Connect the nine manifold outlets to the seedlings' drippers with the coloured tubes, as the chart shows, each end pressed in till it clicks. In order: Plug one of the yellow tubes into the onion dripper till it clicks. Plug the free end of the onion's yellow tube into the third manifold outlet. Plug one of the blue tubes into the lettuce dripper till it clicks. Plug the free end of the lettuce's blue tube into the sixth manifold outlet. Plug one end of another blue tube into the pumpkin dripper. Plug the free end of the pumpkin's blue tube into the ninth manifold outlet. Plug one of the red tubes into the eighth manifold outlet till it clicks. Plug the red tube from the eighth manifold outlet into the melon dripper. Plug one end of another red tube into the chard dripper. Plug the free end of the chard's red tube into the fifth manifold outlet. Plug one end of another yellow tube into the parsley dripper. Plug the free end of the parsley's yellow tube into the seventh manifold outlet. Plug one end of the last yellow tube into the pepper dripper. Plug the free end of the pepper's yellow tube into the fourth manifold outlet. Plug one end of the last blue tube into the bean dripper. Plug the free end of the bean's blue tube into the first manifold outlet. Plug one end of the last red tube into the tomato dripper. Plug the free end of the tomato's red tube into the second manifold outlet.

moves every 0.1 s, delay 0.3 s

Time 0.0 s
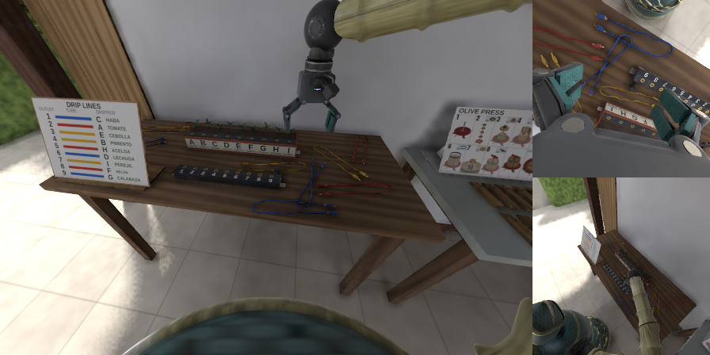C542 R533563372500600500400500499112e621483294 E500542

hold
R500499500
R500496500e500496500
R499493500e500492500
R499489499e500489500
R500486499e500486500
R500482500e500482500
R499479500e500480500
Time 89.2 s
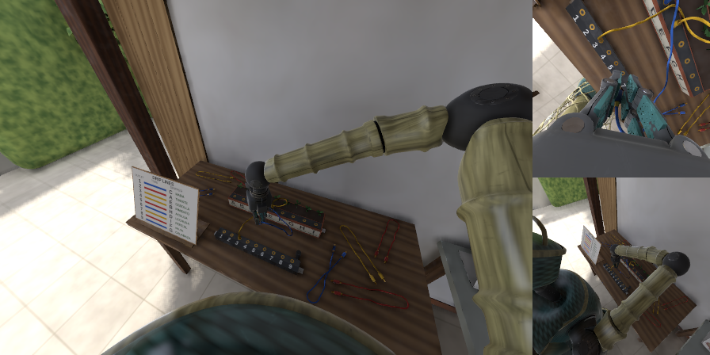C542 R495652356499600501597501524012e598535326 E523542

R506536496484519501500e506542507
R505534498487516501500e507540505
R503533499490513501500e507538503
R502530500492509501500e504531502
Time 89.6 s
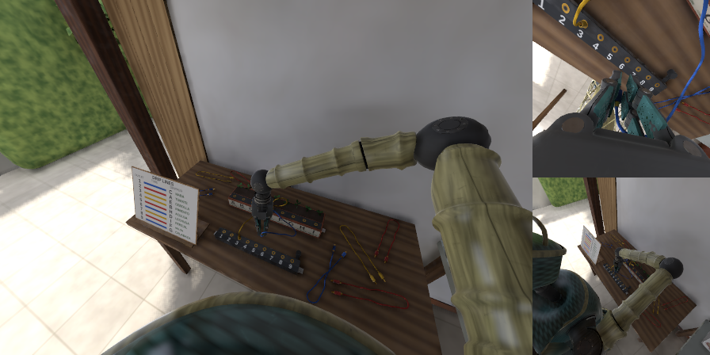C542 R498669353498597475600501493012e598551332 E523542

R502525500495506501500e503524501
R501519500497504501500e501518501
R500513500
R499507499
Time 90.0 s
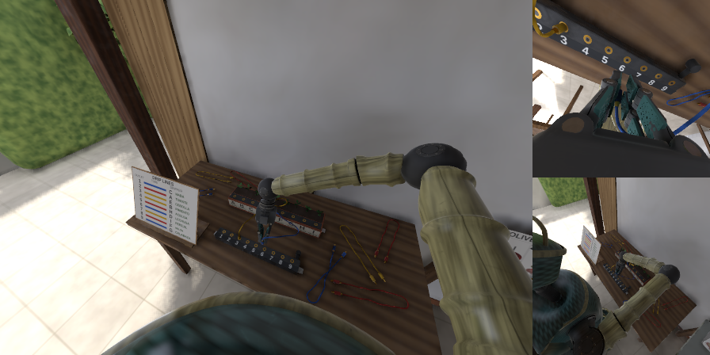C542 R499683353491592462597500476012e600568333 E523542

hold
hold
hold
hold
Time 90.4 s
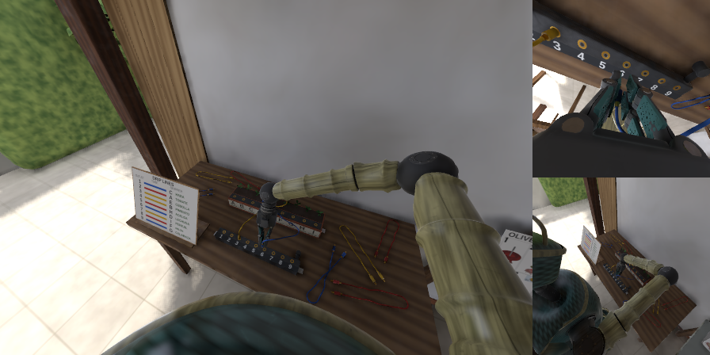C542 R499688352489591461596500474012e600574334 E523542

R503507505499500500500
R505515508
R506521508498500501500
R505522507
R503518504
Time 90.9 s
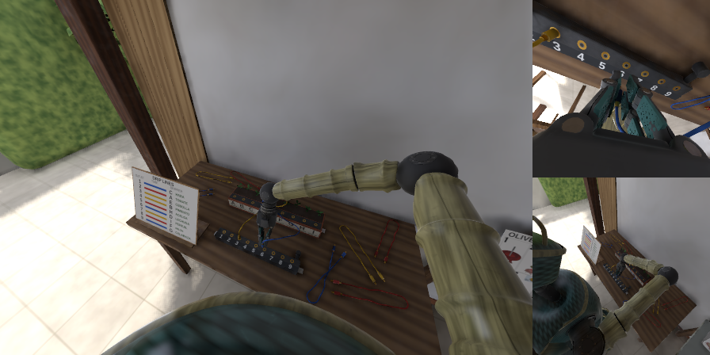C542 R500689353489591460596500474012e600574334 E523542

R500512501e499510500
R499508500
R500506500
hold
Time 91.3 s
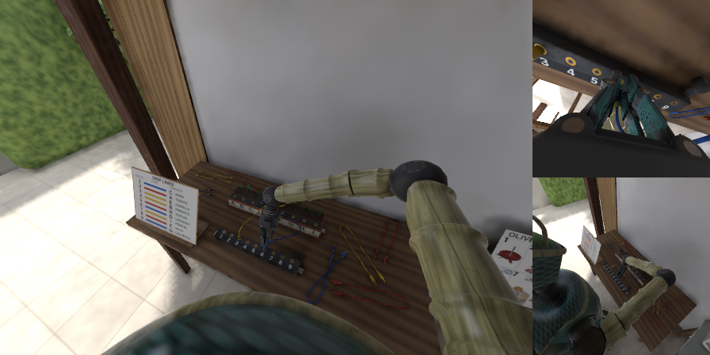C542 R502698356488590458596500474012e599581334 E523542

hold
hold
R501502500
R500503500501500499500
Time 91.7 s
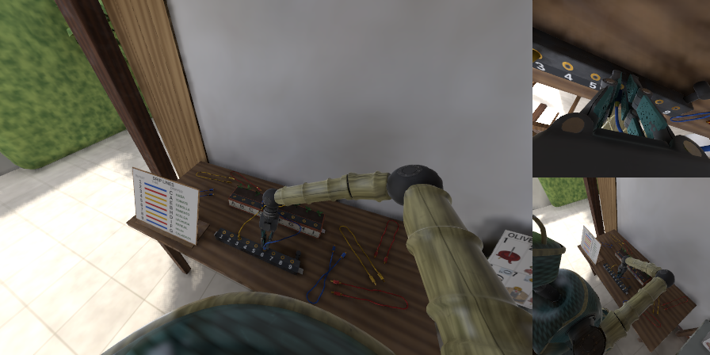C542 R502701356488590459596501474012e599584334 E523542

R500503500503500498500
R500502500506500498500
R500502500508500498500
R500503500509500497500
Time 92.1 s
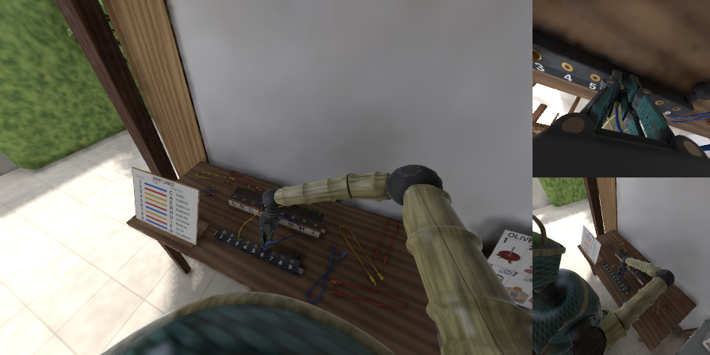C542 R502702356489591459596500474012e599584334 E523542

R501505501510500497500
R501507500509500497500
R501509500506500498500
R500510500
